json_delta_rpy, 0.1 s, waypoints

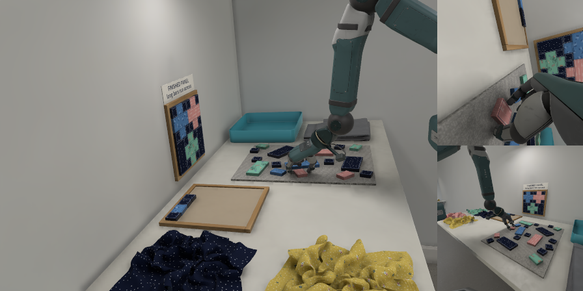R 423 -334 24, -6 -51 -86, 99 -12 0, 27, tips 15 18 124, 15 76 126, 7 43 74. Base. Camera 685 837 518, 0 -95 -30, -99 3 -10

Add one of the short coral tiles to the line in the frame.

{"arm": {"position": {"x": -0.5, "y": 1.4, "z": -0.6}, "rotation": {"roll": -2.1, "pitch": 0.2, "yaw": 1.6}, "thumb": {"thumb_x": 0.3, "thumb_y": 0.2, "thumb_z": 0.1}, "index": {"index_x": 0.0, "index_y": -0.3, "index_z": 0.1}, "middle": {"middle_x": 0.0, "middle_y": 0.1, "middle_z": 0.6}}, "base": {"forward": 0.0, "left": 0.0, "turn_left": -0.1}}
